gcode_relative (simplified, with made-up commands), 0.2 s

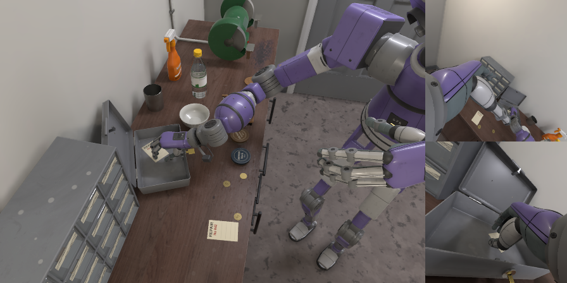R 595 -467 31, 34 -32 -88, 65 -60 47, 23, tips 15 28 124, 22 66 126, 4 66 125, -12 66 122. L 490 29 500, -5 -90 -44, -100 4 2, 96, tips 15 12 123, 21 -106 124, 4 -106 125, -13 -107 122. Camera 850 128 858, -40 -50 -77, -78 63 0

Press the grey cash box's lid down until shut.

T1 G91 G1 X0.3 Y-0.3 Z0.5 A0.0 B0.0 C0.0 S22.9
